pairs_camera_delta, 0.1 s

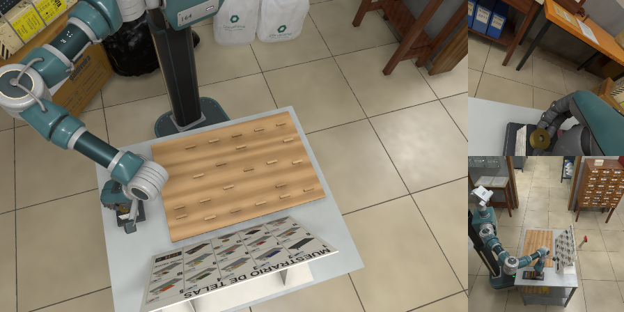R -306 139 881, -5 44 90, -99 -16 3, 20, tips 14 28 124, 24 65 125, 7 62 125, -9 40 59, -21 40 54. Base. Camera 946, 3 -43 -90

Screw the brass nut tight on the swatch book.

position x=+2 y=+1 z=-1 rotation rx=-0.7 ry=+11.3 rz=+23.9 grip=-15 thumb thumb_x=+3 thumb_y=+10 thumb_z=-3 index index_x=-1 index_y=-5 index_z=-1 middle middle_x=+0 middle_y=-6 middle_z=-2 ring ring_x=-1 ring_y=+1 ring_z=-2 little little_x=+0 little_y=+1 little_z=-2 | base forward=+0 left=+0 turn_left=+0.0
